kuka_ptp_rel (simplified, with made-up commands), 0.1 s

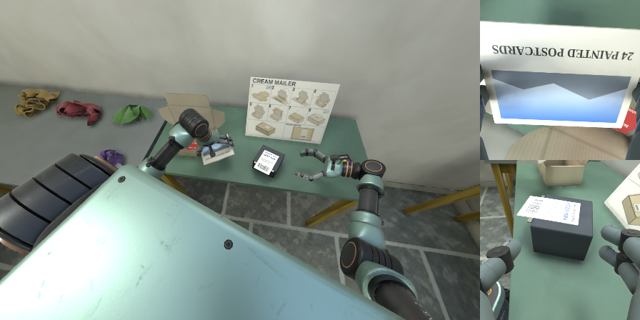R joints 28 2 60 71 -95 -12, 544 -39 124, -9 94 -34, 98 14 12, 79, tips 0 -48 146, 12 48 146, -12 48 147. L joints -5 33 124 30 -96 -27, 441 328 124, 31 0 -95, -67 71 -22, 126, tips 0 80 142, 12 -78 144, -12 -78 144. Torso joints 766. Base. Head 28 58. Camera 115 28 713, 47 25 -85, 47 -88 0

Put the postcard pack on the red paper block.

R: PTP_REL {A1 0.04, A2 0.09, A3 -0.11, A4 0.12, A5 -0.02, A6 -0.08}
R: GRIP(79.5)
L: PTP_REL {A1 0.10, A2 -0.31, A3 0.06, A4 -0.28, A5 -0.25, A6 -0.13}
SET_base({forward 0.0, left 0.6, turn_left 0.03})
